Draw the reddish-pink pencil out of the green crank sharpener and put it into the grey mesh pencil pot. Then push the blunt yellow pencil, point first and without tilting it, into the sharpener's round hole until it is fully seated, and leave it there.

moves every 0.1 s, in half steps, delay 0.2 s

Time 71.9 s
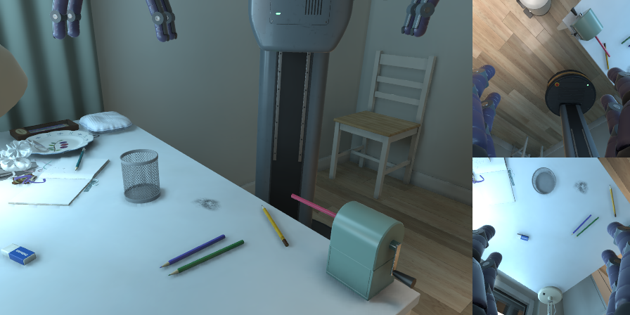C522 R450508413500600500599500487151t522413676i522587676m478587676r478413676e407458509 L587504392500600500401500513151t522588676i522412676m478412676r478588676e661454466

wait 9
R504502500t500501500i500499500m500499500r500501500
R523514497500494500500t500509500i500491500m500491500r500509500
R542528492500488500500t500512500i500488500m500488500r500512500
R562540487498482501500t500511500i500489500m500489500r500511500
R577550485497478499500t500508499i500490499m500490499r500510499
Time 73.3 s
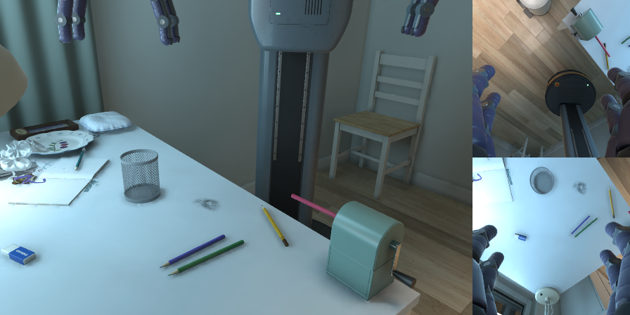C522 R454511412500600500600500492139t522421676i522579676m478579676r478421676e408459507 L587504392500600500401500512151t522588676i522412676m478412676r478588676e661454466

R584552482499476498500t500505500i500489500m500489500r500511500
R585554484499476498500t500505500i500489500m500489500r500511500
R583554485497478499500t500506500i500488500m500488500r500512500e525502458
R583554485497478499500t500508500i500489500m500489500r500511500e529502456
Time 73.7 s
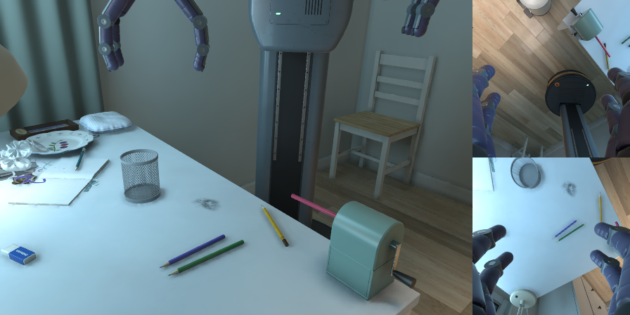C522 R472522408500600499600500509117t522429676i522566676m478566676r478434676e413460497 L587504392500600500401500513151t522588676i522412676m478412676r478588676e661454466

R583552485497476499500t500508500i500489500m500489500r500511500e533506452
R583554485497476499500t500508500i500488500m500488500r500512500
R582554483497478499500t500509500i500488497m500488497r500512497
R582554483497478499500t500509500i500488491m500488491r500512491
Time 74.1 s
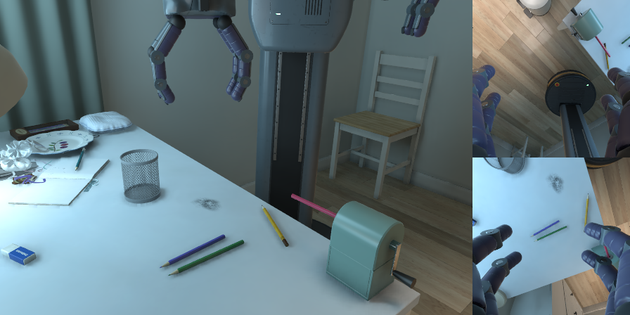C522 R488532406500600498597500524097t522438676i522554676m478554676r478446676e418461489 L587504392500600500401500513151t522588676i522412676m478412676r478588676e661454466

R582554483497476499500t500509500i500488485m500488485r500512485
R583552485497476497500t500509500i500488483m500488483r500512483
R583552485497478497500t500512491i500489488m500489488r500511488
R581554486497478499500t500512486i500490494m500490494r500510494
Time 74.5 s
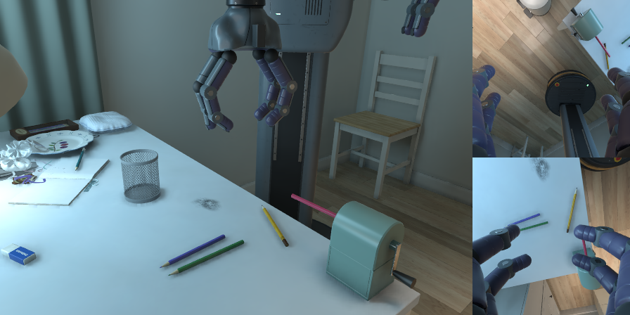C522 R506544402501600497591500541069t522449676i522537664m478537664r478463664e428464478 L587504392500600500401500513151t522588676i522412676m478412676r478588676e661454466

R579552485497478499500t500512482i500491498m500491498r500509498e556516459
R574548484497478499500t500511488i500495500m500495500r500505500
R559538489497484499500t500509493i500495500m500495500r500505500
R541526493497490499500t500507498i500496500m500496500r500504500
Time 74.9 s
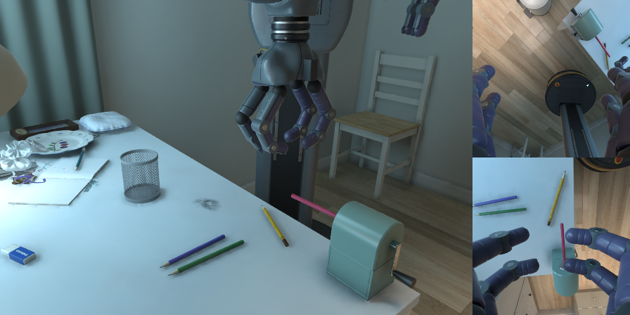C522 R526557398502600497582500558038t522467658i522524656m478524656r478476656e444470466 L587504391500600500401500513151t522588676i522412676m478412676r478588676e661454466

R520512495499494498500t500507499
hold
Rt500505500
Rt500501500
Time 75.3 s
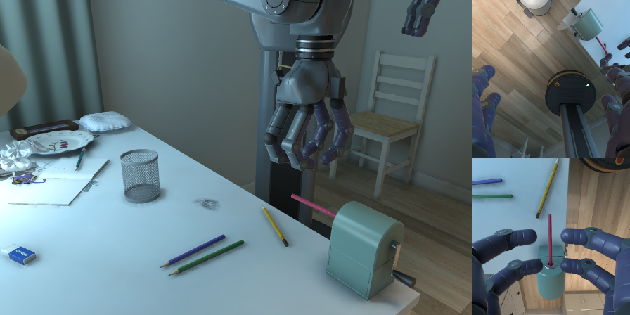C522 R531561397503600497578500562025t522476656i522521656m478521656r478479656e448472464 L587504392500600500401500513151t522588676i522412676m478412676r478588676e661454466

R500504500t500501499i500496499m500496499r500504499
R501526497t500500499i500499500m500499500r500501500
R501550493498502501500t500504499i500495498m500495498r500505498
R501566493t500502501i500502501m500502501r500498501
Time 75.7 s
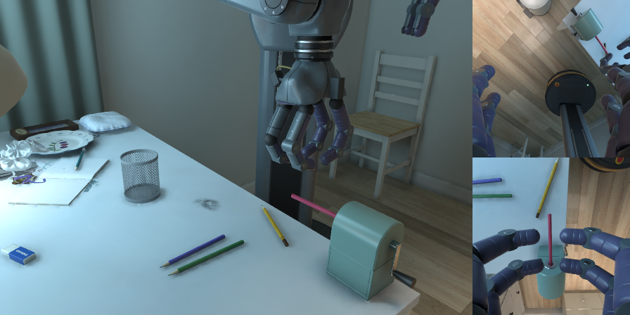C522 R532562397503600496579500562022t522478655i522519655m478519655r478481655e448472464 L587504392500600500401500513151t522588676i522412676m478412676r478588676e661454466

R502568495i500502501m500502501r500498501
R499560498
R499544498
R500524500
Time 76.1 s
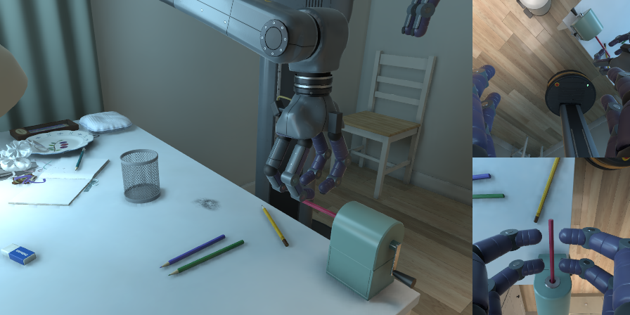C522 R532576395503600496579500561020t522480656i522519656m478519656r478481656e451478462 L587504391500600500401500512151t522588676i522412676m478412676r478588676e661454466

hold
hold
hold
Rt500505500i500496500m500496500r500504500
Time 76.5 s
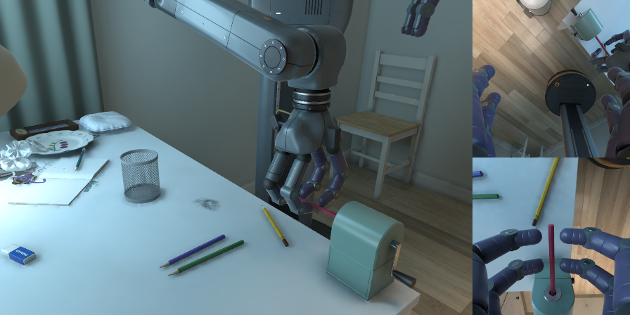C522 R532580395503600496579500561021t522480656i522520656m478520656r478480656e452481462 L587504392500600500401500513151t522588676i522412676m478412676r478588676e661454466

Ri500495500m500495500r500505500
Rt500505500i500495500m500495500r500505500
Rt500503500i500495500m500495500r500505500
Rt500503500i500495500m500495500r500505500
Rt500503500i500495500m500495500r500505500
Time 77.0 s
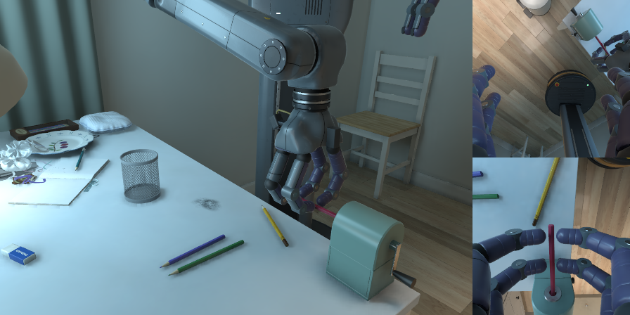C522 R532580395503600496579500561010t522486656i522515656m478515656r478485656e452481462 L587504392500600500401500513151t522588676i522412676m478412676r478588676e661454466

Rt500504500i500495500m500495500r500505500
Rt500504500i500495500m500495500r500505500
Rt500500499i500498499m500498499r500502499
Rt500501497i500495496m500495496r500505496
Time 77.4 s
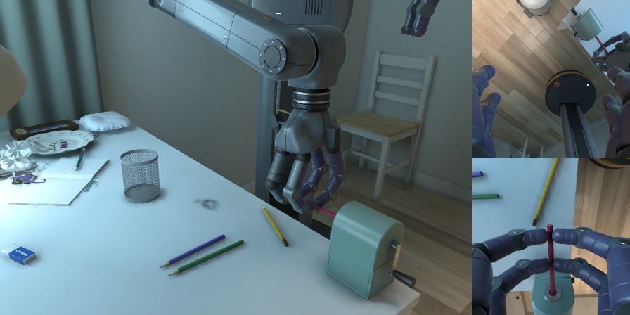C522 R532580395503600496579500561003t522489656i522511657m478511657r478489657e452481462 L587504392500600500401500513151t522588676i522412676m478412676r478588676e661454466

R497502503
R485502520t500501499i500497498
R471502537t500502500i500496498r500506497
R462502548t500503499m500495497r500507496
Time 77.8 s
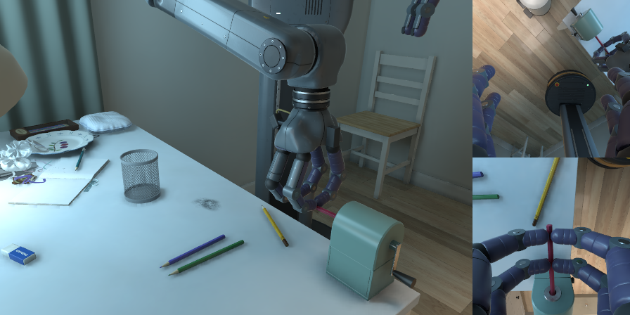C522 R531580397503600496579500561002t522489655i522509655m478510655r478489656e450481463 L587504391500600500401500513151t522588676i522412676m478412676r478588676e661454466

R461498550i500495497m500494497r500508496
R465498544t500503498i500494496m500493496
R472500536i500493496r500509495
R486500522t500504497i500492495m500492495r500510494
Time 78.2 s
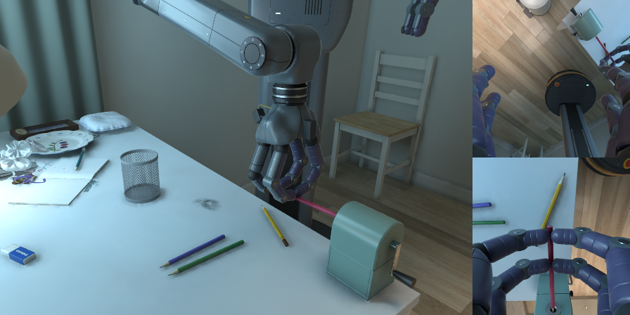C522 R523580407503600495579501561001t522489655i522510656m478510655r478489656e439479468 L587504392500600500401500513151t522588676i522412676m478412676r478588676e661454466

hold
Rt500504498
hold
R496498502501500502500
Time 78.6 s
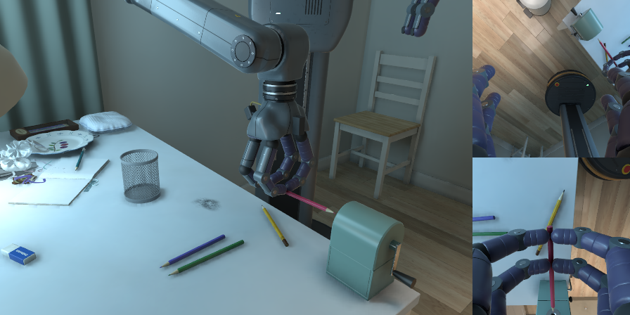C522 R521580410503600495579501561001t522489655i522510656m478510655r478489656e437478470 L587504392500600500401500512151t522588676i522412676m478412676r478588676e661454466

R481488506503494507500
R461474511507488515500
R446462516509484520500e494466505
R436456520509480525500e497460503
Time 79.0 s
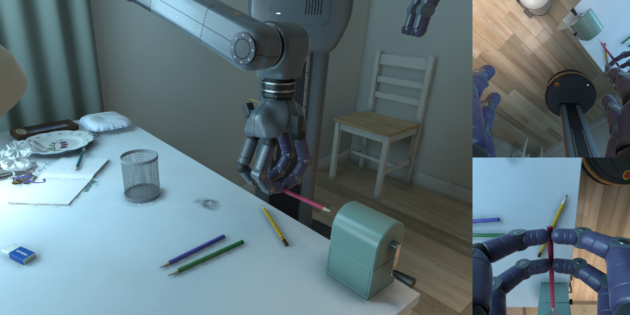C522 R518578410499600497577502564001t522489655i522510656m478510655r478489656e437478470 L587504392500600500401500513151t522588676i522412676m478412676r478588676e661454466

R432454519510476528500e496456506
R430456520513476529500
R430458520513478529500
R428458521511478530500
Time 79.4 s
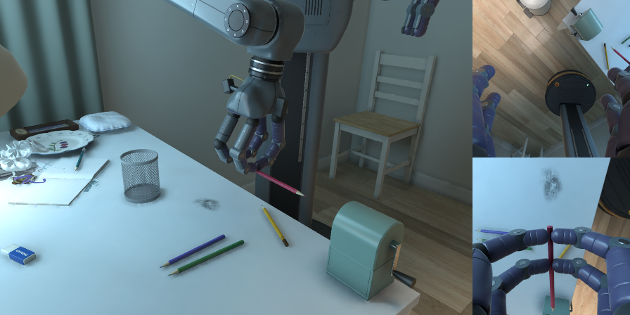C522 R503569415481598502565511575001t522489655i522510656m478510655r478489656e435469472 L587504392500600500401500513151t522588676i522412676m478412676r478588676e661454466

R428458521511476530500
R429460523511476530500
R429462523513478529500
R429466523513478529500
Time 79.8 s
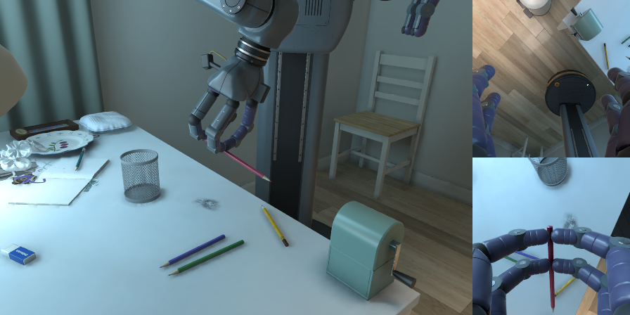C522 R487560419460592505548516586001t522489655i522510656m478510655r478489656e433462474 L587504392500600500401500513151t522588676i522412676m478412676r478588676e661454466

R429466523511476530500
R429468523511476530500e497468512
R429468523511478530500e496466515
R428470521511478530500
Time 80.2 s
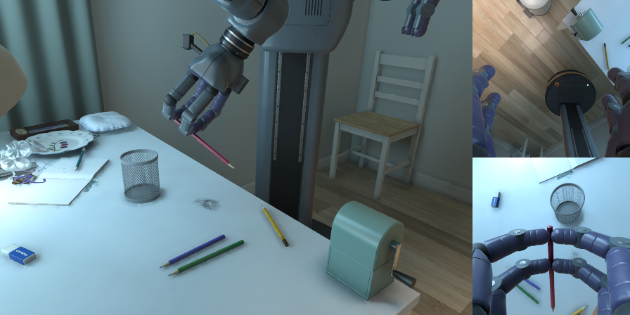C522 R471552424441581503529517594001t522489655i522510656m478510655r478489656e431456478 L587504391500600500401500513151t522588676i522412676m478412676r478588676e661454466

R429472523511476530500
R427472524511476530500
R427474524511478530500
R429476523511478530500
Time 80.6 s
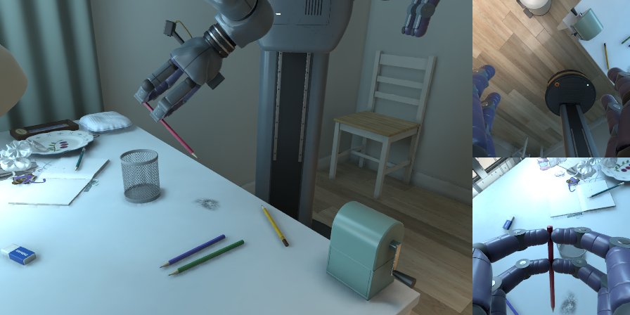C522 R455545429425567497508513599001t522489655i522510656m478510655r478489656e429450482 L587504392500600500401500512151t522588676i522412676m478412676r478588676e661454466

R429476523511478530500
R434480523512478527500
R447484519509482520500e493478523
R464490512505488515500
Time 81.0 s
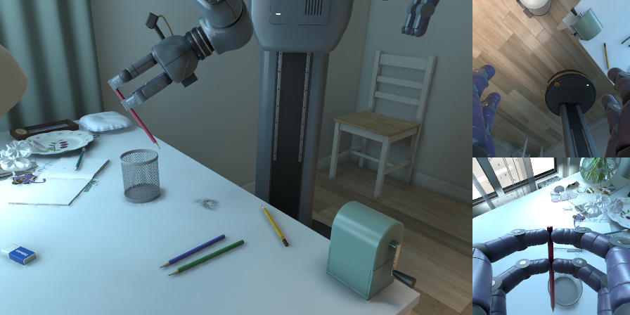C522 R437539434413548487487503599001t522489655i522510656m478510655r478489656e424444490 L587504392500600500401500513151t522588676i522412676m478412676r478588676e661454466

R483494506502494510500
R495498502
hold
R500500500
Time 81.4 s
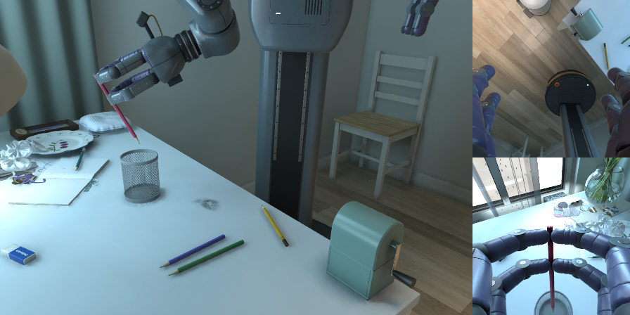C522 R432537435411542483481500598001t522489655i522510656m478510655r478489656e423442492 L587504392500600500401500513151t522588676i522412676m478412676r478588676e661454466

R500504500
R501522502
R503544501
R507558501
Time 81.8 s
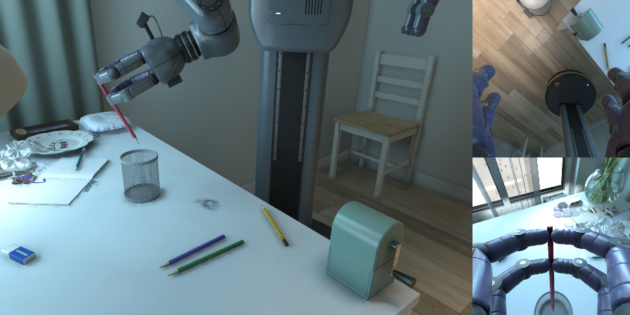C522 R432538435411542483482500598001t522489655i522510656m478510655r478489656e423442492 L587504392500600500401500513151t522588676i522412676m478412676r478588676e661454466

R510562502
R512562503499500498500
R515562504
R515560504
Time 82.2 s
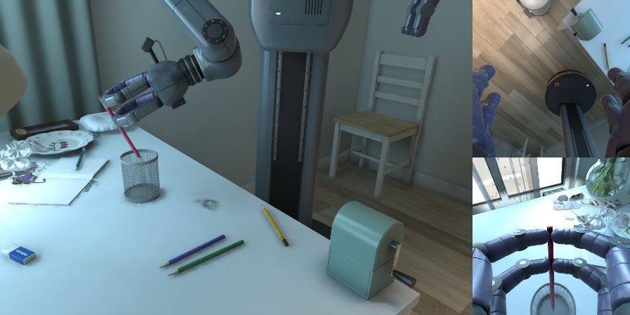C522 R434551436411542484482500598001t522489655i522510656m478510655r478489656e426448485 L587504391500600500401500513151t522588676i522412676m478412676r478588676e661454466

R512558503
R510548502
R507536501
R504518500
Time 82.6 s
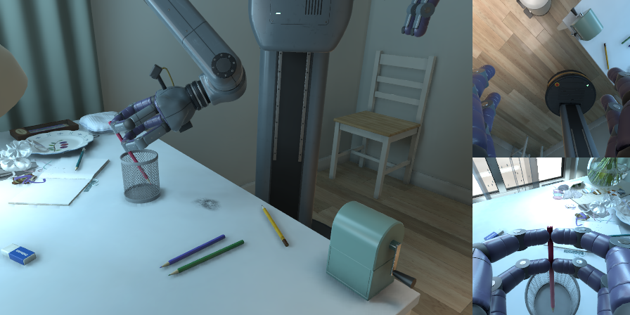C522 R437565436411542484482500598001t522489655i522510656m478510655r478489656e431458477 L587504391500600500401500513151t522588676i522412676m478412676r478588676e661454466

hold
hold
hold
R500502500t500502499i500493496m500494497r500508495
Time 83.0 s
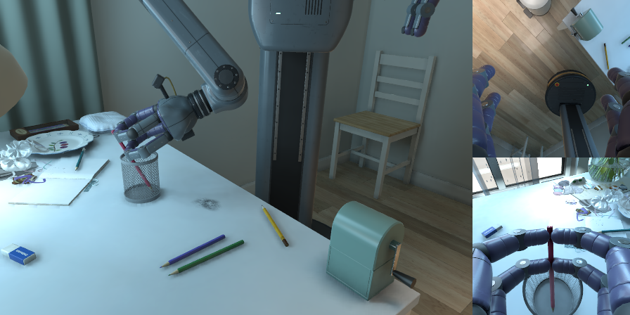C522 R437567436411542484482500598001t522489655i522510656m478510655r478489656e432460476 L587504392500600500401500513151t522588676i522412676m478412676r478588676e661454466

R500504500t500501500i500498499m500498499r500503499
Rt500499500i500501500m500501500r500499500
Rt500498500i500502500m500502500r500498500
Rt500496500i500504500m500504500r500496500
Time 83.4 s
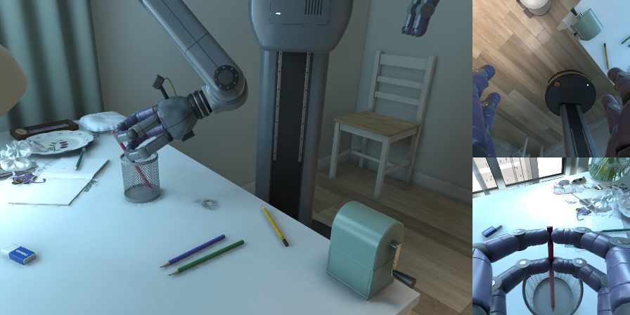C522 R437568436411542484482500598001t522489655i522510656m478510656r478489656e432460476 L587504392500600500401500513151t522588676i522412676m478412676r478588676e661454466

Rt500491500i500510500m500509500r500491500
Rt500493500
hold
hold
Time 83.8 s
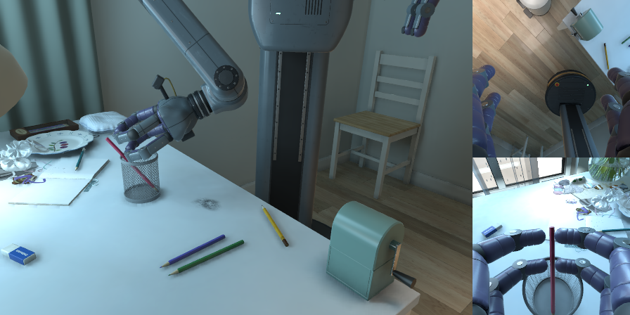C522 R437568436411542484482500598017t522481655i522517656m478517655r478482656e432460476 L587504392500600500401500513151t522588676i522412676m478412676r478588676e661454466

R512474503
R524450505
R538436503504494498500m500501500
R548440498509490496500
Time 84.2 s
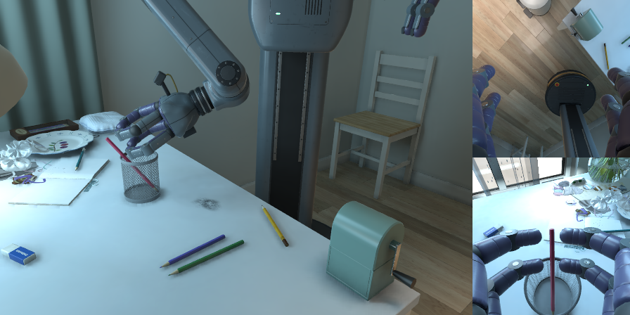C522 R440562437411543483482500598021t522480655i522520656m478519656r478480656e432457477 L587504391500600500401500513151t522588676i522412676m478412676r478588676e661454466

R552464490514482492500
R551492482517476490500
R549508478520474487500
R549510478520474487500
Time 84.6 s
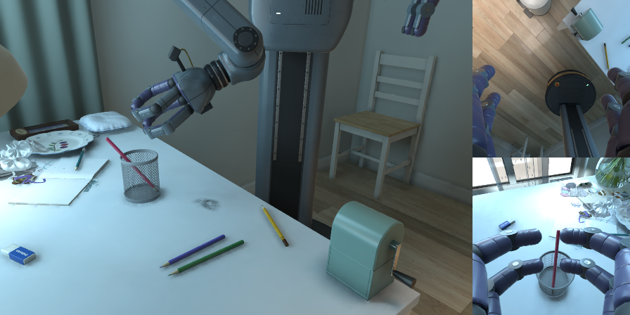C522 R451554435416549476469492595021t522480655i522520656m478520656r478480656e433451478 L587504392500600500401500513151t522588676i522412676m478412676r478588676e661454466

R549508478520472487500
R549508478520472487500e503486503
R547510479520472487500e495498504
R548512476519472485500e480520509
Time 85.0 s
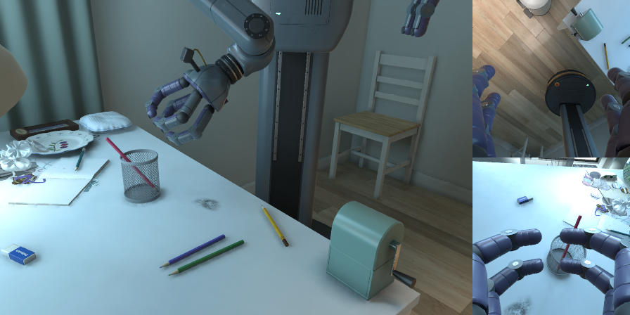C522 R461557430426560470451483586021t522480655i522520656m478520656r478480656e433450478 L587504392500600500401500513151t522588676i522412676m478412676r478588676e661454466

R547514477519472485500e480520509
R545514478519472485500
R547516477520472487500
R548518476520472487500
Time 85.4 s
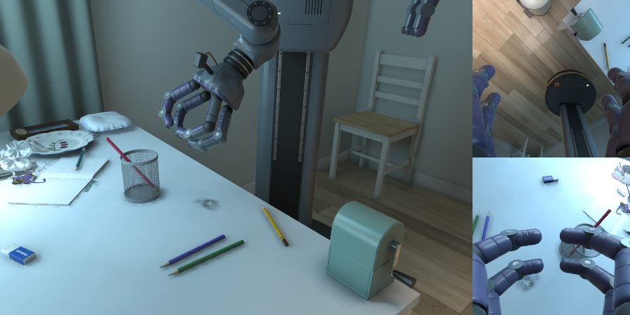C522 R472560425439572466433477570021t522480655i522520656m478520656r478480656e431451479 L587504392500600500401500512151t522588676i522412676m478412676r478588676e661454466

R550518475519472485500
R548520476519472485500
R547522477519472485500
R547522477519472485500
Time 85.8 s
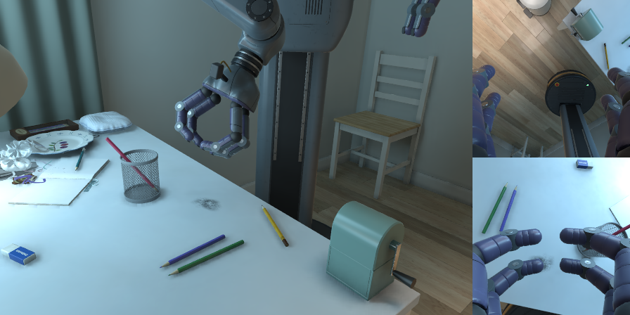C522 R483564420454582466418474551021t522480655i522520656m478520656r478480656e432453478 L587504392500600500401500512151t522588676i522412676m478412676r478588676e661454466

R548524476519474485500
R548524476520474487500
R548526474520472487500
R548526474519472485500
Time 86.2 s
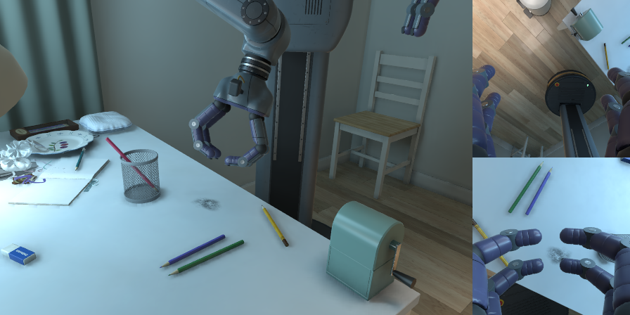C522 R496570414470592473406477526021t522480655i522520656m478520656r478480656e433458475 L587504392500600500401500513151t522588676i522412676m478412676r478588676e661454466

R548528476519472485500
R548528474519472485500
R548528474519472485500
R548528474518472486500
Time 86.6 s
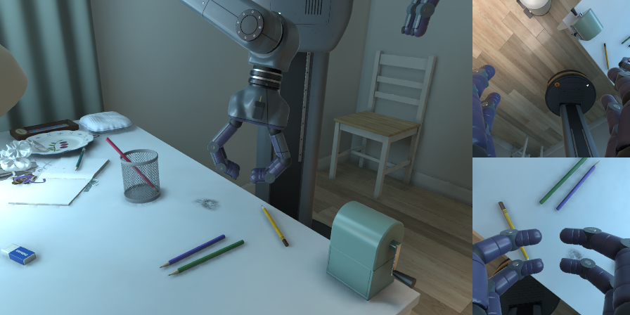C522 R506576410483597482401484506021t522480655i522520656m478520656r478480656e436463472 L587504392500600500401500513151t522588676i522412676m478412676r478588676e661454466

R546528475518474486500
R543526479518476487500
R534522483513480490500
R525516487507486492500
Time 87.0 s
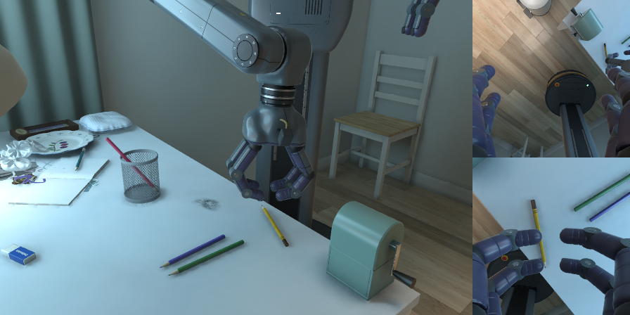C522 R516582404495600494401495484021t522480655i522520656m478520656r478480656e441472467 L587504392500600500401500513151t522588676i522412676m478412676r478588676e661454466

R513508494505492496500e512506492
hold
hold
hold
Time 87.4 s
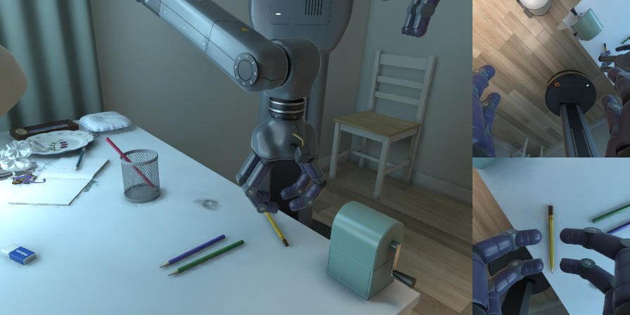C522 R521585402500600501403500475021t522480655i522520656m478520656r478480656e446477464 L587504392500600500401500513151t522588676i522412676m478412676r478588676e661454466

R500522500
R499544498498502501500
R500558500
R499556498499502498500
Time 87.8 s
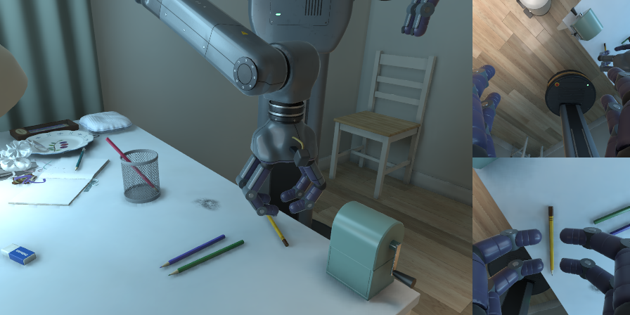C522 R521590403500600500403500475021t522480655i522520656m478520656r478480656e447479464 L587504392500600500401500513151t522588676i522412676m478412676r478588676e661454466

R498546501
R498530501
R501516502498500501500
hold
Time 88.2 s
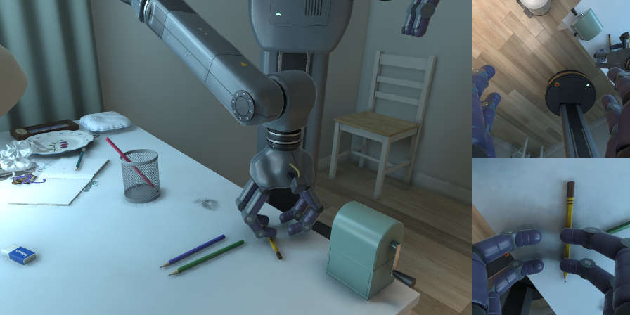C522 R521599402500600500403500476020t522480655i522520655m478520655r478480656e449484463 L587504391500600500401500513151t522588676i522412676m478412676r478588676e661454466

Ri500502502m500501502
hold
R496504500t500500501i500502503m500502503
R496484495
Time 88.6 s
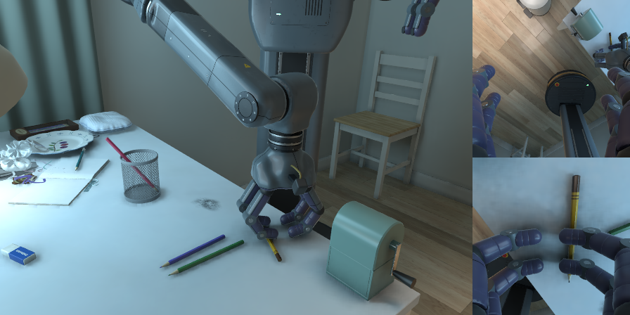C522 R521599402499600499403499476020t522480655i522519654m478519654r478480656e450484463 L587504392500600500401500513151t522588676i522412676m478412676r478588676e661454466

R494462487i500503503m500502503
R489456461i500501500m500501501
R485468441i500500499m500500499
R486482440500502500500m500499499
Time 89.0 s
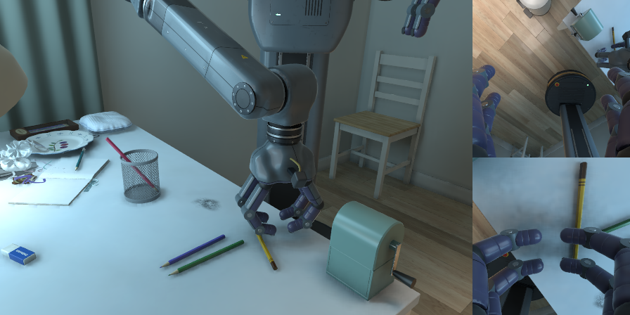C522 R520593398500600499403500476022t522480656i522521657m478521657r478480656e449482463 L587504392500600500401500513151t522588676i522412676m478412676r478588676e661454466

R490492452
R495498474
R497498493
hold
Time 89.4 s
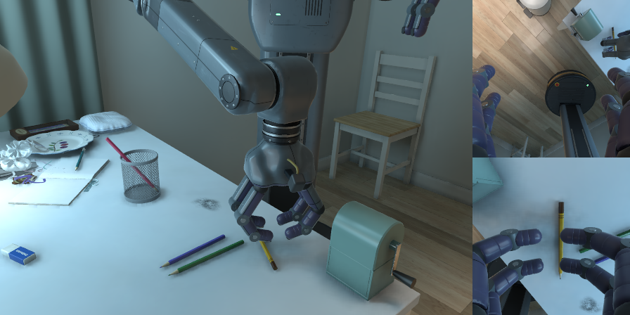C522 R518591388500600500403500477021t522480656i522520656m478520656r478480656e453483462 L587504391500600500401500513151t522588676i522412676m478412676r478588676e661454466

R500498500
R499502498
R491508489
R481516482502500499500
